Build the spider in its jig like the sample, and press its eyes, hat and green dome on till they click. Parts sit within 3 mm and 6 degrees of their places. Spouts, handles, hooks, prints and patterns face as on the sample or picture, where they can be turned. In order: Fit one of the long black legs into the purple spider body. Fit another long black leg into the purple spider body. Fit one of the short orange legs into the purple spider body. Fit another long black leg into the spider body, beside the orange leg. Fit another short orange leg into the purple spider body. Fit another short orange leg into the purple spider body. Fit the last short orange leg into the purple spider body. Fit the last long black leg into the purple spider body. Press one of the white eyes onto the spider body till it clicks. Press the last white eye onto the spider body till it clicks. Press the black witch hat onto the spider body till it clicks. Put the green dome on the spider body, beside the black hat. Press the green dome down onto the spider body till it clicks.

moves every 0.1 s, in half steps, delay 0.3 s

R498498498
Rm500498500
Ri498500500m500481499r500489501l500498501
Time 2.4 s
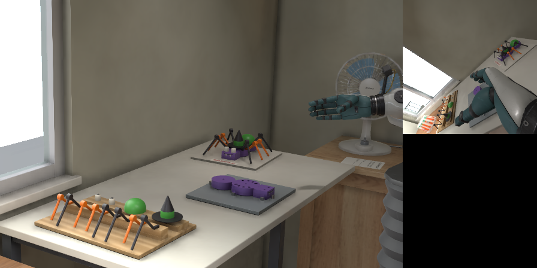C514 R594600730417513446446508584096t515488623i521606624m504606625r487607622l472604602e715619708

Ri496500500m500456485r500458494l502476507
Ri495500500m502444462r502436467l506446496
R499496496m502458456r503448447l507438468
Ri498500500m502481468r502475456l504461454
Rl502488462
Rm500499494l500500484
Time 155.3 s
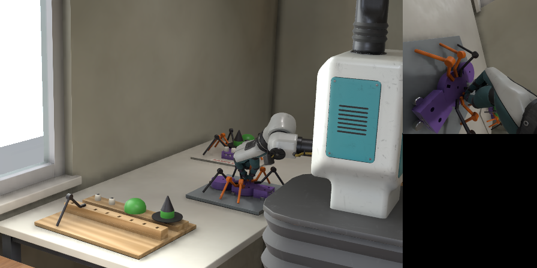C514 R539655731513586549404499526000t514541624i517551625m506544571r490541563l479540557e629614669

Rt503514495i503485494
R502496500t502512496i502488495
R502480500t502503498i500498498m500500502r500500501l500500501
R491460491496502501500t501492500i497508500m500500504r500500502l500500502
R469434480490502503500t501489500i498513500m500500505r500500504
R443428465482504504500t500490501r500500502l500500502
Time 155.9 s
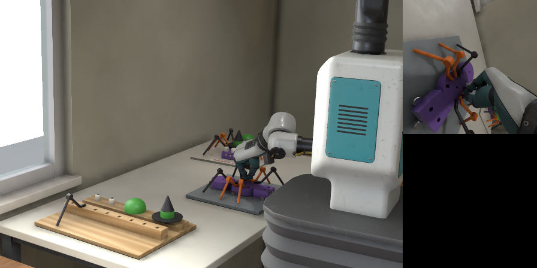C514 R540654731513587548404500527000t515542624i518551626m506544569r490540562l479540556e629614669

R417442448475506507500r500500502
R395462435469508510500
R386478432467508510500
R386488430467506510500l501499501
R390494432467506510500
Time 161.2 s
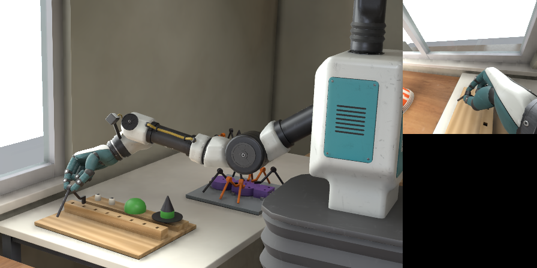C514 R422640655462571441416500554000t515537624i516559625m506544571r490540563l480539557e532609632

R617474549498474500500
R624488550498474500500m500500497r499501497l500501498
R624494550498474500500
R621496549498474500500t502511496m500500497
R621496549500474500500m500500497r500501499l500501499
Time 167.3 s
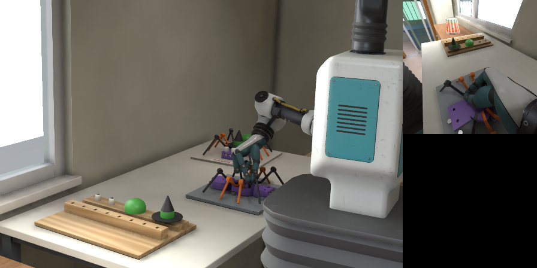C514 R540652716514582444403500475000t515540625i516553626m506544574r490540566l478539559e597605684

R501514496t499507497i500492497r500501498
Rr500501499
Rt500508498
hold
Ri501493498
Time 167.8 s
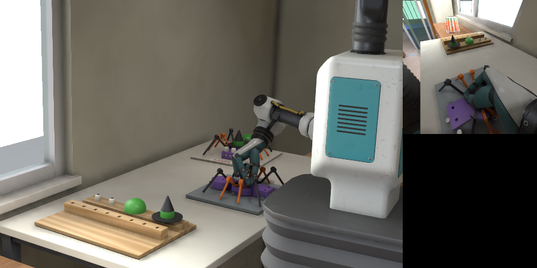C514 R540655716514582444403500475000t516541624i517551625m506544571r490540563l479540557e595606684

hold
hold
R501486496t500506498i501495498m500500501r500500501
R497468494t500499499i500503500m500500502r500500502l500500501
R481442490502506500500t500490499i499512500m500500503l500499502
R457426483502514502500t500487500i499514500m500500503r499500502l500499503
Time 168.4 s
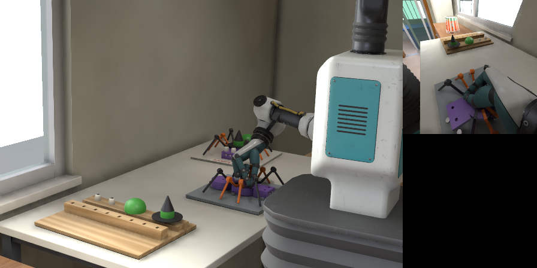C514 R540655716514582444403500475000t516540625i517551625m506544570r491541562l479540557e595606684

R426432473504526501500r499500502l500500502
R397448465506534501500i499506500l500500501
R380468459506538501500
R376482460506538501500
R376492460506540501500
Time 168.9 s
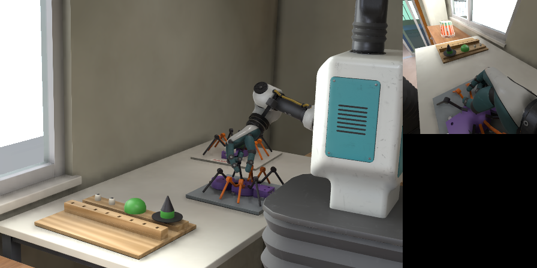C514 R531643714509583445401500484009t515529624i516564625m506544574r490541565l478539559e601604685

R376494460506540499500
R376496460506540499500
R374496460506540499500
R374498458506540499500
R374498458508540497500
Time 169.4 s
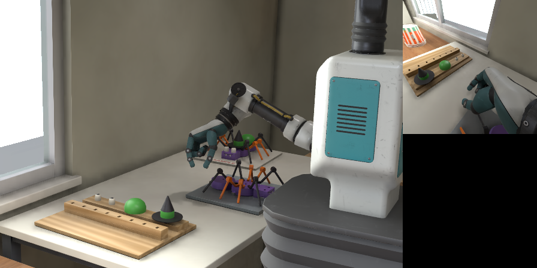C514 R499639705491586449402501518012t515527625i515565625m506544574r490541566l478539560e588615676

R376498458508540497500
R376498458508540497500
R378504459507540495500
R380514459505538495500
R392532462505534495500
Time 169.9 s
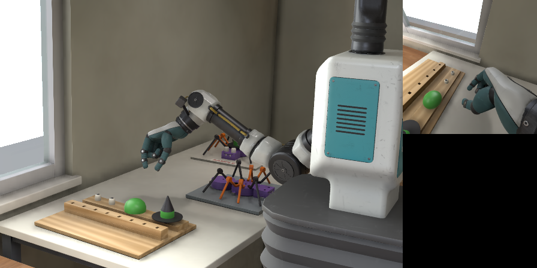C514 R470639696477588458412500548012t515527625i515565625m506544574r490541566l478539560e559621656

R411548469505528495500
R447552481504518498500
R478546489
R499530496502502500500
R504510498
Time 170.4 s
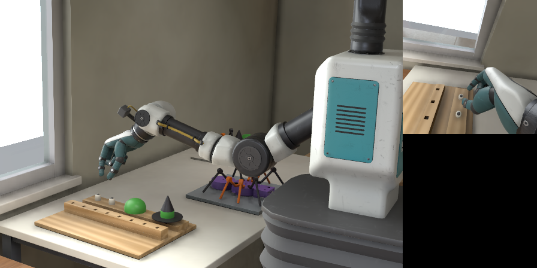C514 R437644687468590471433501575012t515527625i515566625m506544574r490541566l478539560e536611639

hold
hold
hold
R500510498
R500522498
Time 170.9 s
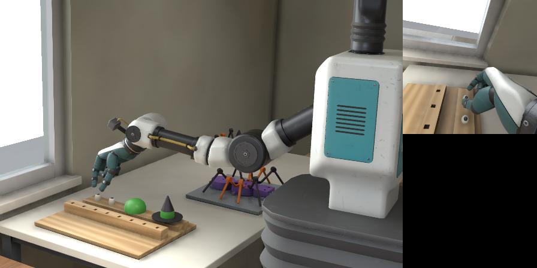C514 R434651686467591473436500577012t515527625i515566625m506544574r490541566l478539560e534609637

R502528498
R502524498
R502514498
hold
hold
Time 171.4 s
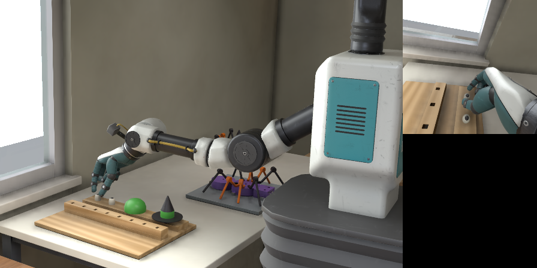C514 R434655686468591473436500577012t515527625i515566625m506544574r490541566l478539560e534609638

hold
Rt500506500i500495500
R502498498
Rt499506500i500495500
Rt500505500i501495500
Rt500503499i500497499
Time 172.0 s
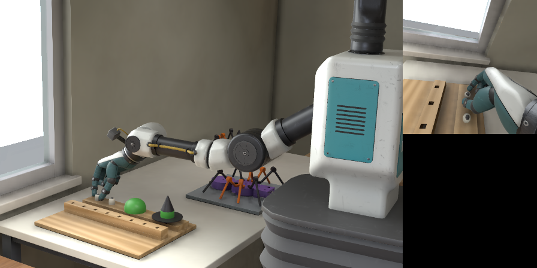C514 R434657686468591473436500577009t515530625i515563626m506544574r490541566l478539560e534609638

R501494496t501507498i501493498m500500498r500500499l501500499
R501480496t501511496i502489496m500500497r500500497l501500497
R504462498500502500500
R516440500500506500500t501512496i502488496m500500497r500500497
R535428504500510500500m500500497r500500497l501501498
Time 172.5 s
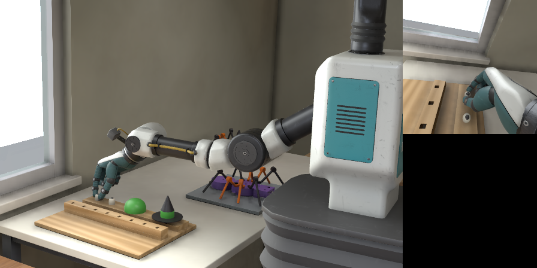C514 R434657686468591473436500577004t515533625i515560626m506544573r490541565l479539559e534609638

R564432510500518500500m500500497l501501498
R589442517500526500500m500500497r500500497l501501498
R610460520500532500500m500500497r500501497l500500498
R624472522500536500500
R632486523500538498500m500500497r500501497l500500498
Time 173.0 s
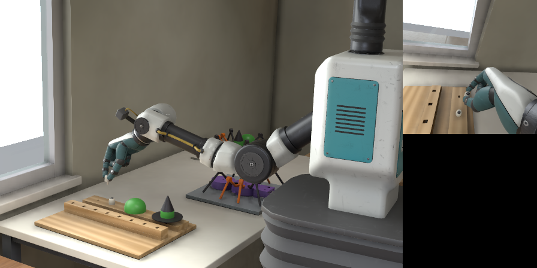C514 R443643688465590476444500583003t515534624i516560625m506544569r490541561l479540555e538615636

R630494523500538498500
R630496523500538498500
R632498525500540498500m500501498r500501499l500501499
R632498525500540498500
R632498525500540500500
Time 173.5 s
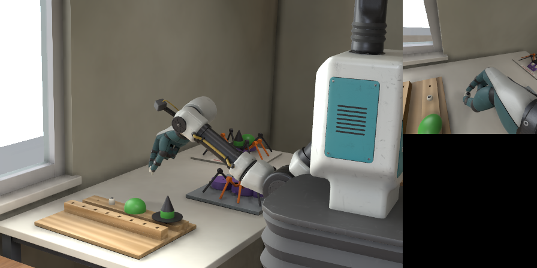C514 R474638695459590488473500596003t515534624i516560625m506544565r490541557l479540552e556630632

R632498525500538500500
R630498525500538498500
R630498525500540498500
R628498524500540498500
R626502524500538498500
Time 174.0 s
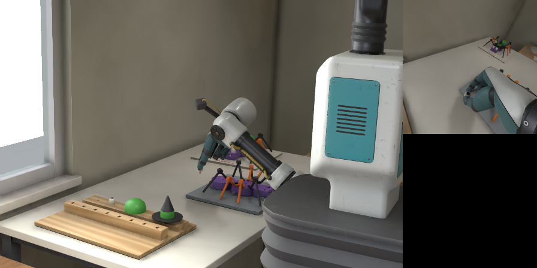C514 R507638702457590502506500600003t515534624i516560625m506545563r490542556l478541552e579639635

R628510526500538498500
R614524522500536500500
R595540518502530500500
R562548510500520498500
R529546504500510498500t502511497r500501499l500501499
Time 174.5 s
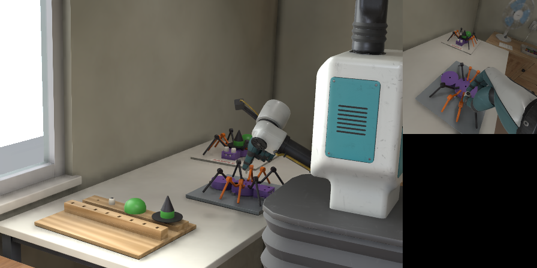C514 R540640709461590516539501592003t515534624i516560625m506545563r490542556l478541552e612634649

R506530499
R498512498
hold
hold
hold
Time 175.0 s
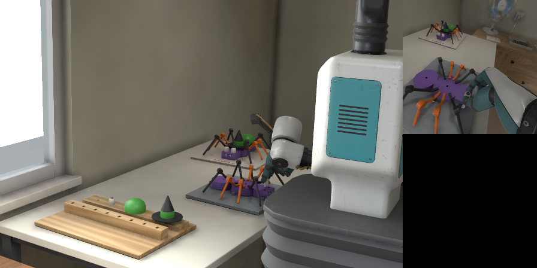C514 R552650711463590521550500586004t516534624i516560625m506545563r490543556l478542551e630627652

hold
hold
R496498499
R494498499
hold
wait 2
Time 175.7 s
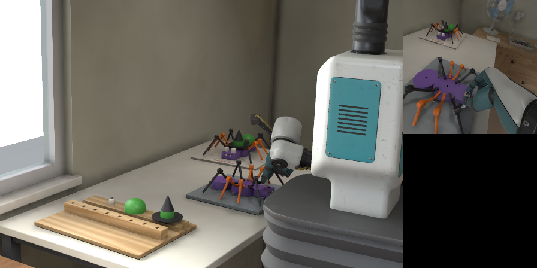C514 R551650711463591521550500586004t516534624i516560625m506545563r490543556l478542551e630627652

R498504500
R498510500500500498500
R498510498
R498508498
R498506498
R500508498
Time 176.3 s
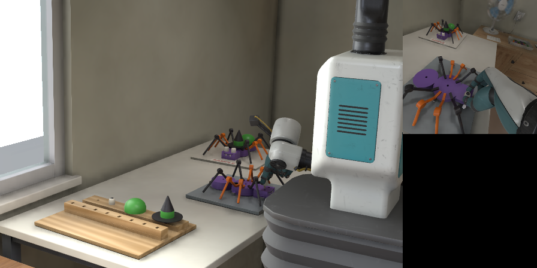C514 R551651712464591521550500586004t516534624i516560625m506545563r490543556l478542551e629628651

hold
hold
hold
R498500498t503521492i503480492m500499501r500500501l501499501
Rt505532485i506469484
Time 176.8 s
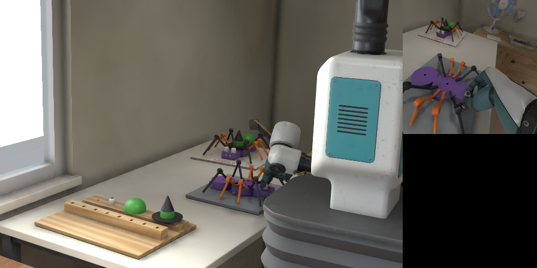C514 R551654712464591521550500586004t516534624i516560625m506545563r490543556l478542551e628629649

R498502498t505536482i507466481
R498504498i507466481m500500499
R496508499m500501499r499500499
R496512501l500500499
R496518501500500498500
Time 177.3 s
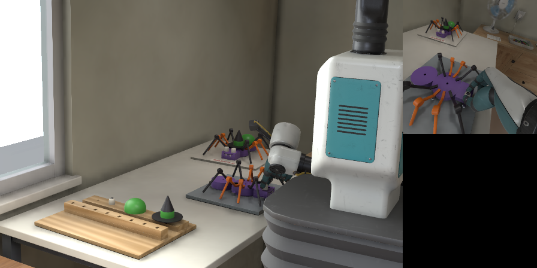C514 R551654712464591521550500586001t517535624i516559625m506544564r490543557l478541552e628629649

R496522501
R494524501
R494526503
hold
R494526503
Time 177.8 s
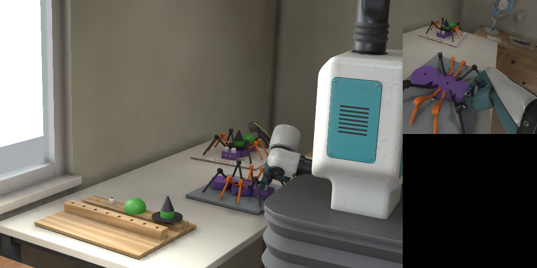C514 R551655711464591522550498587001t517535624i516559625m507545563r490543556l478541551e627630648

hold
hold
R496516501t501528487i505471486
R498508500t500524490i504476489
R500502500t500520493i503479492
R500498498t500518494i502482493
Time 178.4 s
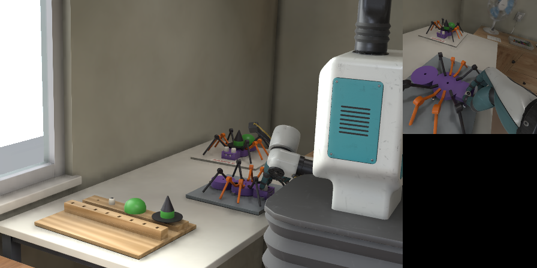C514 R551655711464590523550498587002t517536624i516559625m507545563r490543556l478541551e627631647

R500496498t500516495i502485495
R498494498t501515495i503486495
Ri502487495
Rt501512496i502490496
R498496496t500507498i500494498
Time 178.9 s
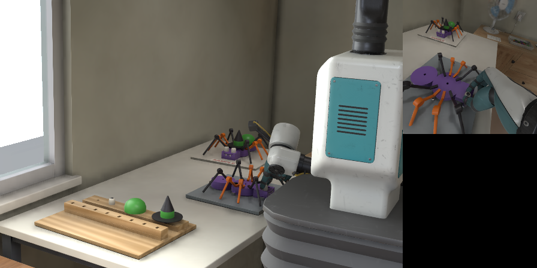C514 R551654712464591521550499587003t516534624i516559625m507545563r490543556l478541551e628630649

Rt500506499i501495499m500500501r500500501l500500501
Rm500499502r500500502l501500502
Rr500499502
Rt500504499i500496499
R500500498t500501499i500498499m500501500r500500499l500500499
R498502498t500499500i500501500m500501499l499500499
